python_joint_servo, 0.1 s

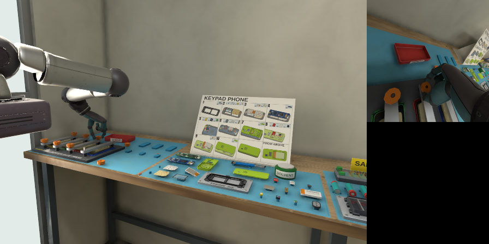R joints 15 100 80 90 -133 97 117, 572 189 855, 0 0 -100, 78 -62 0, 15, tips 12 26 124, 21 66 125, 6 45 63, -10 43 56, -22 42 50. Torso joints 766. Base. Camera -267 -685 1130, 89 43 -17, 44 -90 2
arm.servo_j([0.264, 1.742, 1.398, 1.578, -2.329, 1.688, 2.034])
arm.gripper.move(0.015)
arm.move_thumb(0.012, 0.026, 0.124)
arm.move_index(0.021, 0.066, 0.125)
arm.move_middle(0.006, 0.045, 0.063)
arm.move_ring(-0.010, 0.043, 0.056)
arm.move_little(-0.022, 0.042, 0.050)
torso.move(0.766)
base.move(0.000, 0.000, 0.000)

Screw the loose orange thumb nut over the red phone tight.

arm.servo_j([0.262, 1.743, 1.399, 1.574, -2.328, 1.689, 2.035])
arm.gripper.move(0.024)
arm.move_thumb(0.014, 0.019, 0.124)
arm.move_index(0.021, 0.074, 0.125)
arm.move_middle(0.006, 0.044, 0.067)
arm.move_ring(-0.010, 0.042, 0.059)
arm.move_little(-0.022, 0.041, 0.052)
base.move(0.000, 0.000, -0.001)
